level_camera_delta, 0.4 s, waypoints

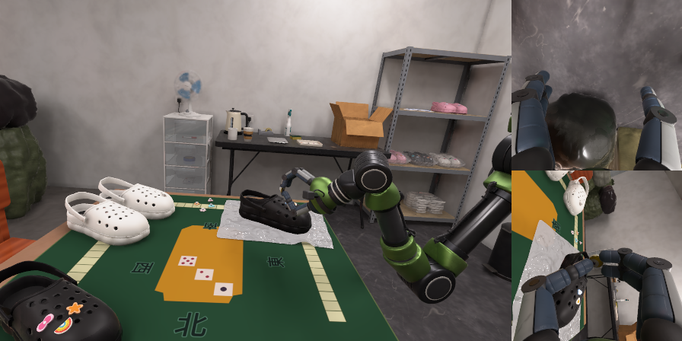R 93 257 693, -78 14 61, 0 -97 22, 8, tips 0 -13 130, 12 12 130, -12 13 130. L 207 820 170, -20 98 -1, 98 20 3, 126, tips 0 75 145, 12 -74 147, -12 -74 147. Camera 1192, 2 29 96, 100 -8 0

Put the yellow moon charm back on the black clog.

R518515544449556524492t500503498i500498499m500498499 L500500500
